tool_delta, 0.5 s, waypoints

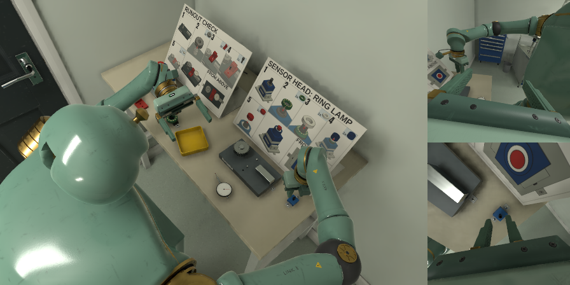R 273 916 453, 0 100 3, 99 0 10, 30. L -64 689 549, 54 22 -81, -84 4 -55, 110. Base. Camera 1827, 0 81 58, 100 0 0

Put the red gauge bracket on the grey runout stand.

R498506509500497500500 L500500500 B500500500
